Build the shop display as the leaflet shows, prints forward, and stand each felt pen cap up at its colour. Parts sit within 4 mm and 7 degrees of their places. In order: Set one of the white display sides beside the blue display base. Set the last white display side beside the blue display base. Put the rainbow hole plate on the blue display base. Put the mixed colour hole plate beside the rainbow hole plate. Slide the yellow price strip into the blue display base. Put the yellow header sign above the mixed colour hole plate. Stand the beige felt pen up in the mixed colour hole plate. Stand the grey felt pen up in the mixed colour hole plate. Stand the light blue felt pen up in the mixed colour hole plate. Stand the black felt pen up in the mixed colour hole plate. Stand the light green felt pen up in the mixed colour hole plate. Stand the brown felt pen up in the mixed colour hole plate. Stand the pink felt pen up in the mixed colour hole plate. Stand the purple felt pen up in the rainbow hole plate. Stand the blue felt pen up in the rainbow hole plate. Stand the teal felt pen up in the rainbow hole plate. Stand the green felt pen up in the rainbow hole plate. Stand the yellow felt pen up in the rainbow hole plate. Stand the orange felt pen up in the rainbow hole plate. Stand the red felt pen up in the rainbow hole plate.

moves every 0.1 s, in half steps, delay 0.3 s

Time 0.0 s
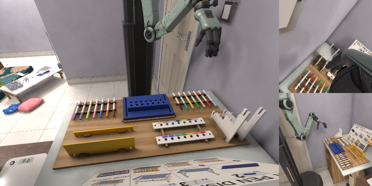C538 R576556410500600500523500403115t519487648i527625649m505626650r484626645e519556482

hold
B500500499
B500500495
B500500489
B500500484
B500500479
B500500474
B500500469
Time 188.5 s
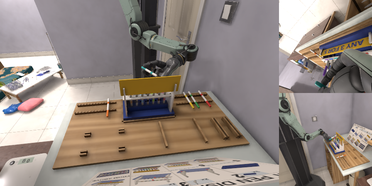C538 R504573390414464464476591467000t520544648i522569650m508553578r487550569e496549468

R494498502506498504500
R491494504514494509500
R485490506519492516500
R482488505523490521500
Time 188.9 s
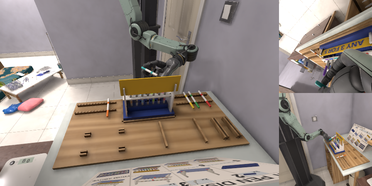C538 R504573390414464463475591467000t520544648i521570650m508553578r487551569e495549468

R482488505526490524500
R484490504528490523500
R485490501528492523500
R487490501529492525500
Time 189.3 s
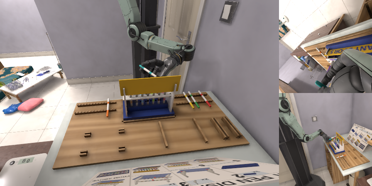C538 R501571391422460452465592480000t520544648i521570650m508553578r487551569e491551472

R489492498529494525500
R490492497526494524500
R494492496526494524500
R493492494529494525500
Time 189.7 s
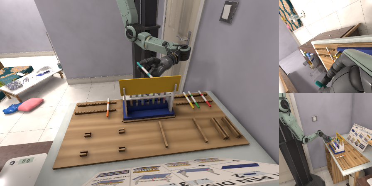C538 R498569390434459437449586498000t520544648i521570650m508553578r487551569e487553474

R495492491529496525500
R496494491528496523500
R500494489528498523500
R500494489529498525500
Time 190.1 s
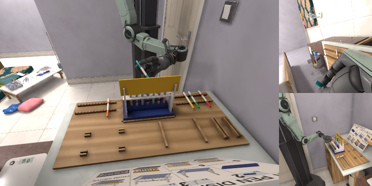C538 R497567389444462426434574512000t520544648i521570650m508553578r487551569e485554476

R501496487529498525500
R501496485526500524500
R501496485526500524500
R502498484528500523500
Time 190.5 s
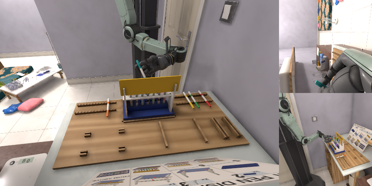C538 R497566386452470417421555526000t520544648i521570650m508553578r487551569e485553475

R502502484528500523500
R502504484529502525500i501494498
R502506484528502523500
R504512483528502522500
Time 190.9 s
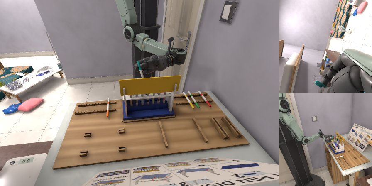C538 R498566382457480412413534535000t520544648i521570650m508553578r487551569e486553473

R501520487521502516500
R499526492512502510500
R501518497
hold
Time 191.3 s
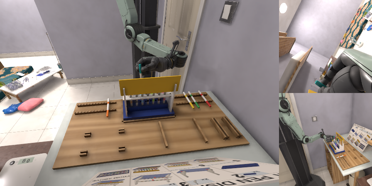C538 R499569378458492410409510541000t520544648i522569650m508553578r487551569e489551470

hold
hold
R500500500505500502500
R499500498508500503500
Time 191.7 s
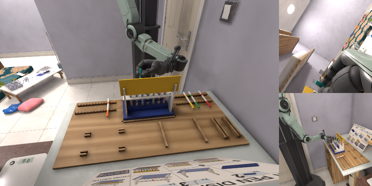C538 R499572378458493410409505542000t520544648i522569650m508553578r487551569e490551469

R500500500508500503500
R500500500507500502500
hold
hold
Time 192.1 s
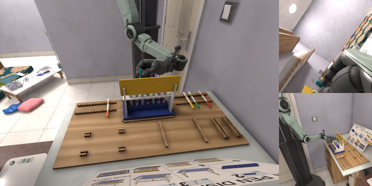C538 R499572377458497409409501542000t520544648i522569650m508553578r487551569e490551470

R500506500501500502500
R502512499
R502512499
R500510500
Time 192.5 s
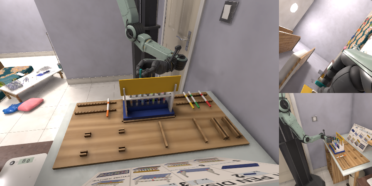C538 R499573377458498409409500542000t520544648i522569650m508553578r487551569e490551470

R498510501
R500508500
R500504500
hold
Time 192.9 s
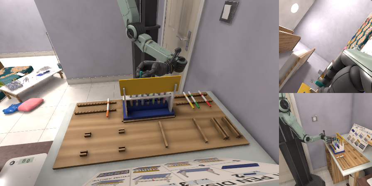C538 R499576377458498409409500542000t520544648i522569650m508553578r487551569e491551469

hold
R500528500
R501554502
R502556499
R502546499t500505499i500496499
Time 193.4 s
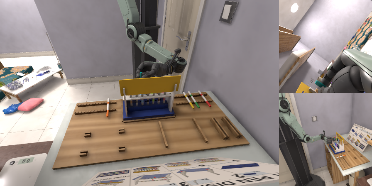C538 R499577377458498409409500542000t520544648i522569650m508553578r487551569e492550468

R500534500t500502500i500499500
R498522501t500499500i500501500
R498512501
Ri500501500
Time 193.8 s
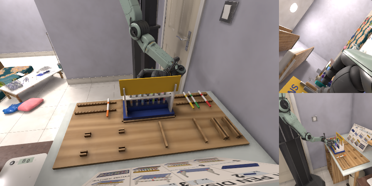C538 R499588377458497409409500542000t520544649i521569650m508553578r487551569e498546462

Rt501499500i500501500
hold
R501498504
R511492517499500498500t500499500m500500501
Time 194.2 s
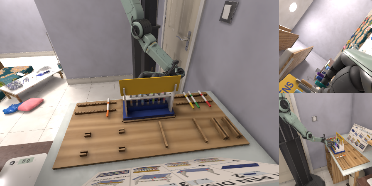C538 R499590377458498409409500542000t520543649i521571650m508553578r487551569e499545461

R522488530499500492500t499499500m500500502r500498505
R530492523497504482500t499499500m500497505r500499506
R532496505494506474500t499499500i500501500m500499508r500499507
R535498491492508469500r500499506
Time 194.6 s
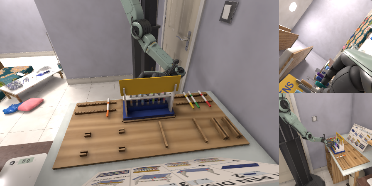C538 R501589380458499409409501542001t521542649i522571650m508553578r487551569e498547465

R533502485493508464500m500501505
R532500483495510464500m500500503
R531498486495512465500m500500503r500500501
R534498489495514465500m500501502
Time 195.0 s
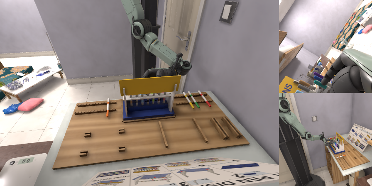C538 R508589381454504411414522546002t520541649i522572650m508552586r487549578e502545463

R535496491495514465500
R534496493495516465500
R532494494495516465500
R533494496498516467500
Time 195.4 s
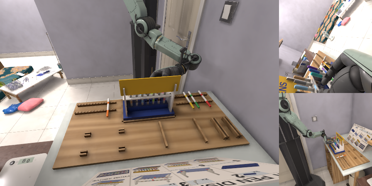C538 R515589378448513416428546552002t520541649i522572650m508552589r487548579e506541459

R531496497498518467500
R531498497498520467500
R531498497499518468500
R531500497499518468500
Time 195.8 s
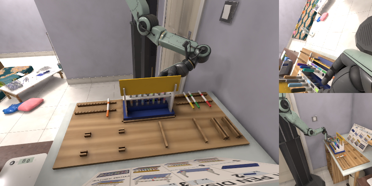C538 R522588378443525422449563558003t520541649i522572650m508553589r487548579e509537455

R529502497498520467500
R531500497498520467500
R529502497499520468500
R528504496499520470500
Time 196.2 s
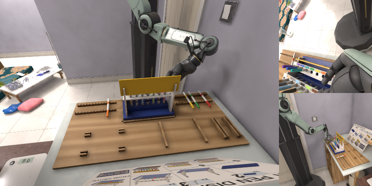C538 R529589378439538430475574563003t520541649i522572650m508553589r487548579e511535451

R530504495499522468500
R529504493499522468500
R528504494500520468500
R528504494500520468500
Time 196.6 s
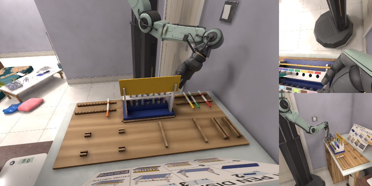C538 R535590377440552440503577563003t520541649i522572650m508553589r487548579e510533448

R527506492500520468500
R527506492501520470500
R527506492499522470500
R529506491499522468500
